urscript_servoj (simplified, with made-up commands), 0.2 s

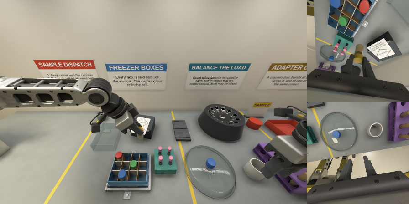R joints 129 81 -119 136 -79 92 45, 290 -290 182, 0 0 -100, 17 -98 0, 34. L joints 104 53 -103 125 91 -56 9, 401 102 168, 22 -41 -88, 89 47 1, 26. Torso joints 408. Base. Camera 128 11 481, 83 10 -55, 12 -99 0
right: servoj([2.2482, 1.4084, -2.0735, 2.3816, -1.3762, 1.6112, 0.7769])
right: rq_move(177)
left: servoj([1.8071, 0.9329, -1.8001, 2.1761, 1.5824, -0.9791, 0.1625])
left: rq_move(196)
set_torso([0.408])
set_base([0.000, 0.000, 0.0000])

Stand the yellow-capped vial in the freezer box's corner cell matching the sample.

right: servoj([2.2489, 1.4076, -2.0728, 2.3814, -1.3749, 1.6120, 0.7773])
left: servoj([1.7783, 0.9398, -1.8180, 2.2706, 1.5739, -0.9407, 0.0940])
left: rq_move(206)
set_base([0.000, 0.000, -0.0001])
